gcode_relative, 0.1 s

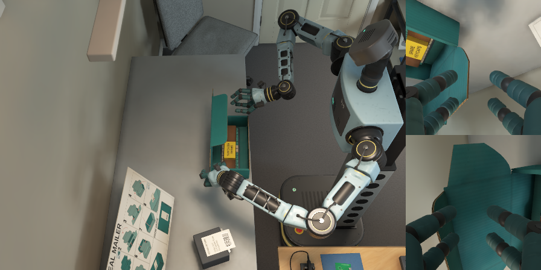R 489 -153 1028, 92 0 -39, -39 12 -91, 33, tips 18 -26 131, 19 23 130, -19 23 130, -19 -25 131. L 593 169 1008, 36 -57 -74, 85 52 0, 35, tips 18 26 131, 19 -26 131, -19 -26 131, -19 26 131. Base. Camera 549 916 2409, 5 -55 -83, -100 -2 -5

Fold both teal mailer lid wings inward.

T1 G91 G1 X7.8 Y-16.7 Z-5.1 A4.4 B5.6 C0.0 S35.8
T2 G91 G1 X0.0 Y0.0 Z0.0 A0.0 B0.0 C0.0 S35.5
